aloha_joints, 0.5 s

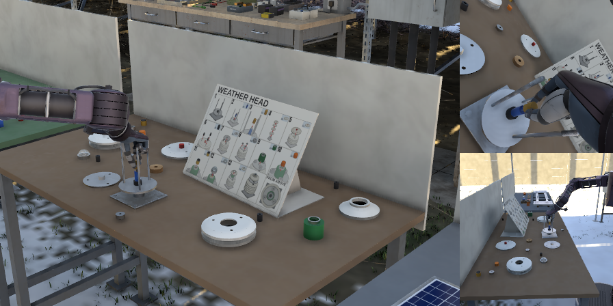R joints 83 21 -109 102 35 -54 66, 513 47 110, 13 -7 -99, 80 59 7, 4, tips 13 26 105, 13 49 106, 5 37 54, -9 35 48, -18 35 43. Torso joints 758. Base. Camera 26 -1585 791, 40 84 -36, 90 -44 -1
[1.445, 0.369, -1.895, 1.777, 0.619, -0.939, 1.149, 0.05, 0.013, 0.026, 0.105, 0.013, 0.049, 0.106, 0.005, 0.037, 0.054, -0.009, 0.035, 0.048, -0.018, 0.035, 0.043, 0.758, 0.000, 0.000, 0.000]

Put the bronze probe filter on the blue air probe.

[1.422, 0.362, -1.897, 1.759, 0.597, -0.932, 1.153, 0.00, 0.013, 0.037, 0.102, 0.014, 0.041, 0.103, 0.005, 0.037, 0.055, -0.009, 0.035, 0.048, -0.018, 0.034, 0.044, 0.758, 0.000, 0.000, 0.000]
